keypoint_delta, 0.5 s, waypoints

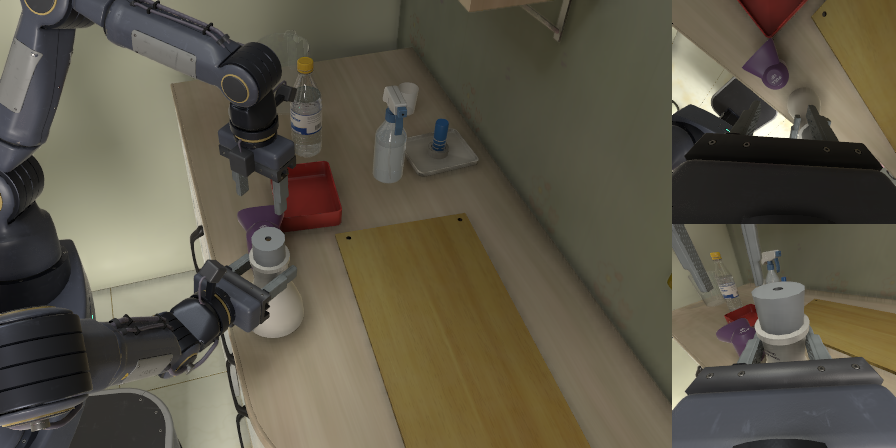R -84 798 698, 59 17 79, 80 0 -59, 54. L -107 731 783, 1 100 0, 83 -1 -56, 66. Base. Camera 918, 1 71 70, 100 -2 0

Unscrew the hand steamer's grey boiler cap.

R500501501507501493491501505 L514471427446500464552499536 B500500500
